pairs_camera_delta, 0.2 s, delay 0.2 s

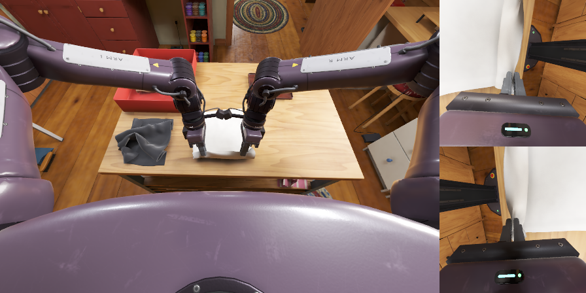R 88 19 588, -14 73 67, 0 -67 74, 5. L -61 18 589, 14 73 67, 1 68 -73, 5. Base. Head 0 63. Camera 605, 0 -46 -89

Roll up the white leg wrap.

R: position x=-3 y=-21 z=+12 rotation rx=-10.6 ry=+0.4 rz=-0.1 grip=+1 | L: position x=-3 y=-22 z=+11 rotation rx=-10.9 ry=+0.1 rz=+0.1 grip=+1 | base forward=+0 left=+0 turn_left=+0.0 | head pan=+0.1 tilt=+0.0
